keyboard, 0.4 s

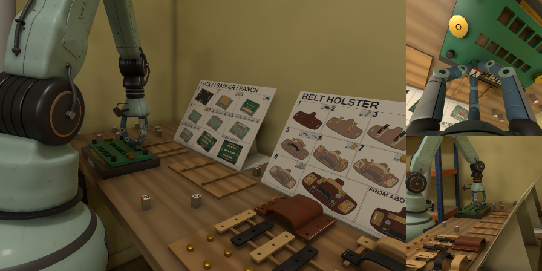R -219 260 834, 1 100 0, -61 1 79, 15, tips 0 -13 145, 15 8 146, -15 8 146. Base. Camera 337, 1 27 96, 100 -3 0

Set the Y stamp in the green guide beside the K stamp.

> f5 s2 i1 j1 x15
